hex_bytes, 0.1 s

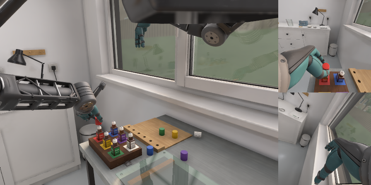R 6 11 1035, 0 100 0, -27 0 96, 96, tips 15 -12 123, 21 106 124, 4 106 125, -13 107 122. L -186 305 704, 36 81 46, 78 0 -63, 10, tips 15 -29 124, 15 -64 125, 6 -45 63, -10 -43 56. Camera 432, -1 27 96, 100 3 0

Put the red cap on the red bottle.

8008008008008008000008008008008008008008008008008008008007FD800805805813803FFF800800800800800800800800800800800800
